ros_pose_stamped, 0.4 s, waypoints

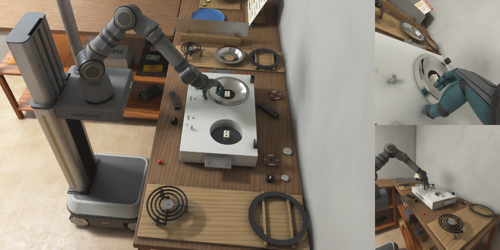R 564 37 93, 8 6 -99, 82 57 10, 45, tips 13 8 104, 18 65 105, 3 66 105. Base. Camera 573 -1089 1140, -7 67 -74, 99 10 0
pose: {position: {x: 0.5637, y: 0.0369, z: 0.0931}, orientation: {x: 0.463, y: 0.885, z: 0.047, w: 0.023}}
gripper: {position: 0.0448}
thumb: {thumb_x: 0.0130, thumb_y: 0.0080, thumb_z: 0.1037}
index: {index_x: 0.0177, index_y: 0.0653, index_z: 0.1052}
middle: {middle_x: 0.0028, middle_y: 0.0656, middle_z: 0.1050}
base: {forward: 0.0000, left: 0.0000, turn_left: 0.000}

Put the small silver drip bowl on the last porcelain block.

pose: {position: {x: 0.5584, y: 0.0333, z: 0.1336}, orientation: {x: 0.463, y: 0.886, z: 0.024, w: 0.013}}
gripper: {position: 0.0408}
thumb: {thumb_x: 0.0131, thumb_y: 0.0125, thumb_z: 0.1042}
index: {index_x: 0.0177, index_y: 0.0655, index_z: 0.1052}
middle: {middle_x: 0.0038, middle_y: 0.0655, middle_z: 0.1050}
base: {forward: 0.0000, left: 0.0001, turn_left: 0.000}
